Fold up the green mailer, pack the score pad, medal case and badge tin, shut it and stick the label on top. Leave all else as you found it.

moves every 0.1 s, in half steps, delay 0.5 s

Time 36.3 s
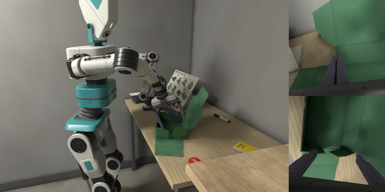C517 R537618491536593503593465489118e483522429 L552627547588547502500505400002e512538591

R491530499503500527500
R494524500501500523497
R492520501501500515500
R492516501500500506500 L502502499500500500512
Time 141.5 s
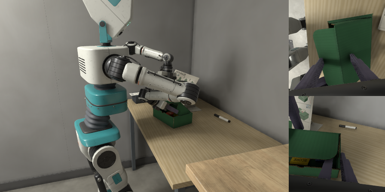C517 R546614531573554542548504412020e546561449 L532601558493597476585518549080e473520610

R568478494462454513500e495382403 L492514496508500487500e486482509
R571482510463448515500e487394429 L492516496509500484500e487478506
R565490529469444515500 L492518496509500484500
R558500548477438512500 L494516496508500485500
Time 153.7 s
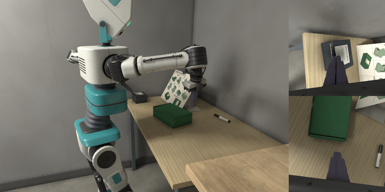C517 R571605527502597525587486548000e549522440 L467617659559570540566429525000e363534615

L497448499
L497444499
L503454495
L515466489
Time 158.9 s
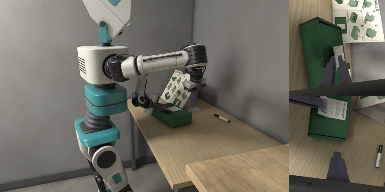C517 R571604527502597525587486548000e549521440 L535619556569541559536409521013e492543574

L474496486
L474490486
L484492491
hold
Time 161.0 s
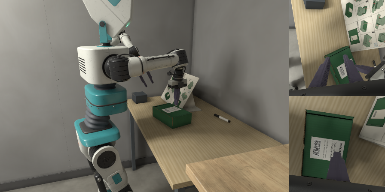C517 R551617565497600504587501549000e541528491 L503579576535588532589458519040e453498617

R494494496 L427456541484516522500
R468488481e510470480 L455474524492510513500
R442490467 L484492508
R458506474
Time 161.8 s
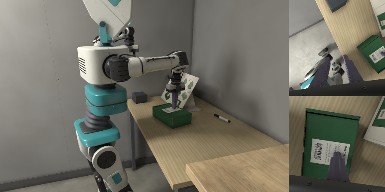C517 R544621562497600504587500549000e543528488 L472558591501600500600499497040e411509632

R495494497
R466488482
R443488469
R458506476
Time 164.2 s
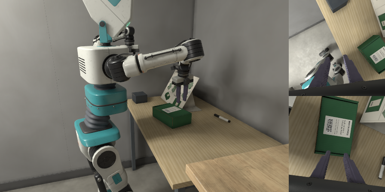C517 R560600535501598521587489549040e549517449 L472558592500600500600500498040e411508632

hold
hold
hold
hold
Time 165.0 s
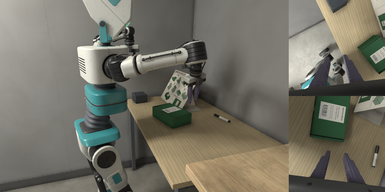C517 R570597527502597525586486549040e548517439 L472558592500600500600500498040e411508632

hold
hold
hold
hold
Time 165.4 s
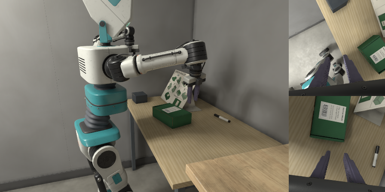C517 R570597527502597525586486549040e548517439 L472558592500600500600500498040e411508632

hold
hold
hold
hold
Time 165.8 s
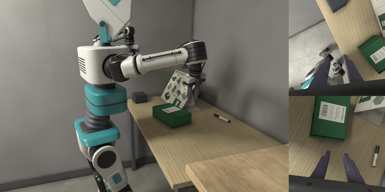C517 R570597527502597525586486549040e548517439 L472558592500600500600500498040e411508632

done
